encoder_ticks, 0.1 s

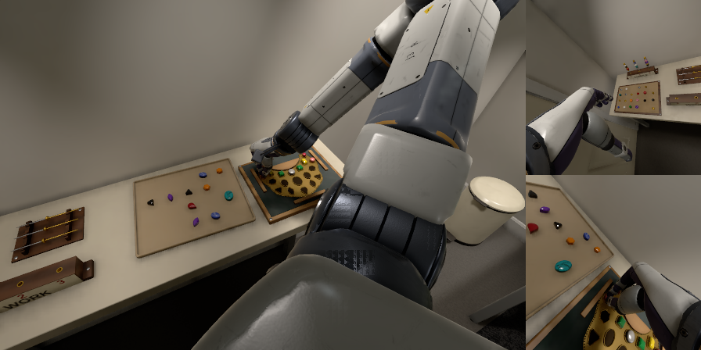R joints 2 118 -52 123 9 -22 112, 360 -514 44, 1 -1 -100, 95 -32 1, 0, tips 14 39 124, 17 50 125, 6 44 69, -10 40 61, -21 40 56. L joints 98 52 -62 101 74 -97 43, 566 265 377, 0 0 -100, -100 0 0, 96, tips 15 12 123, 21 -106 124, 4 -106 125, -13 -107 122, -28 -104 102. Torso joints 695. Head -59 46. Camera 89 -65 568, 36 -60 -72, -86 -51 0
2069,3386,1452,3450,2154,1799,3327,0,14,39,124,17,50,125,6,44,69,-10,40,61,-21,40,56,3165,2639,1340,3193,2886,941,2542,96,15,12,123,21,-106,124,4,-106,125,-13,-107,122,-28,-104,102,695,1377,2571

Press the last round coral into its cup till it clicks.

2066,3395,1452,3452,2165,1809,3325,0,16,44,123,17,46,124,6,44,70,-10,41,61,-21,40,56,3168,2634,1339,3188,2886,939,2542,96,15,12,123,21,-106,124,4,-106,125,-13,-107,122,-28,-104,102,694,1378,2571
